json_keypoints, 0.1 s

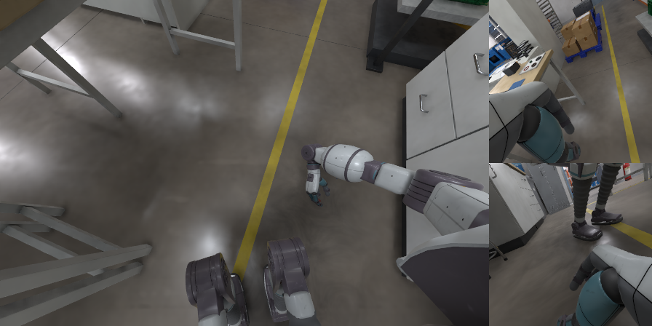R 359 -441 96, -64 -49 -59, -61 79 0, 30, tips 21 23 153, 22 93 155, 9 54 93. L 601 -213 940, 0 0 -100, -100 6 0, 7, tips 21 -39 153, 23 -78 155, 9 -55 93. Base. Head -12 69. Camera 313 -12 951, 35 -8 -93, -21 -98 0
{"right": {"points": [435.8, -382.9, 167.0, 374.3, -461.2, 95.5, 343.9, -421.5, 95.8], "thumb": [21.3, 23.2, 153.2], "index": [21.8, 92.9, 154.7], "middle": [8.7, 54.4, 93.0]}, "left": {"points": [601.1, -213.0, 1060.2, 588.0, -212.7, 940.1, 615.0, -214.3, 940.2], "thumb": [21.2, -38.7, 153.4], "index": [23.4, -77.6, 155.1], "middle": [8.7, -54.8, 93.1]}, "base": [0.0, 0.0, 0.000], "head": [-0.210, 1.199]}

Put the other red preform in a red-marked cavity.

{"right": {"points": [435.4, -382.5, 153.1, 374.6, -461.4, 81.7, 343.8, -421.4, 81.6], "thumb": [21.4, 22.9, 153.2], "index": [21.0, 92.8, 154.8], "middle": [8.6, 54.9, 92.8]}, "left": {"points": [600.0, -213.8, 1047.2, 586.8, -213.4, 927.2, 613.8, -215.1, 927.2], "thumb": [21.1, -38.4, 153.8], "index": [22.9, -77.7, 155.1], "middle": [8.7, -54.3, 92.6]}, "head": [-0.209, 1.198]}
